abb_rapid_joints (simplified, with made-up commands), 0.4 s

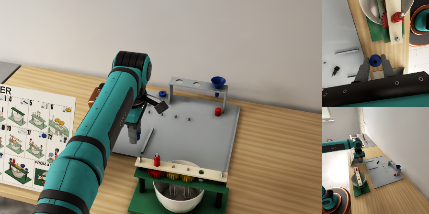R joints -8 -11 103 0 88 -88, 540 65 1035, 0 1 -100, -99 -10 -1, 29. Base. Camera -219 -282 1801, 74 26 -62, 33 -94 0
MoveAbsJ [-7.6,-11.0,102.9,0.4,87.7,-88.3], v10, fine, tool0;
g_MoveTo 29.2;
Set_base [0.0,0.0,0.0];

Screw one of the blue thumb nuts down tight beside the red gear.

MoveAbsJ [-3.0,-16.8,106.8,0.2,89.9,-92.8], v200, fine, tool0;
g_MoveTo 24.0;
Set_base [0.0,0.2,0.0];
